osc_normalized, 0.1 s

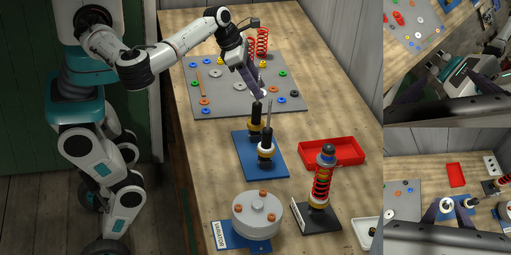R 508 -401 203, 47 -16 -86, -33 -94 0, 46. L 276 92 466, -28 -31 -91, -51 -76 42, 128. Base. Camera 76 -1685 1124, 14 77 -62, 98 -18 -1

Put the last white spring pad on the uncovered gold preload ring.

[0.000, 0.000, -0.062, 0.000, 0.000, 0.000, 0.43, 0.000, 0.000, 0.000, 0.000, 0.000, 0.000, -1.00, 0.000, 0.000, 0.000]
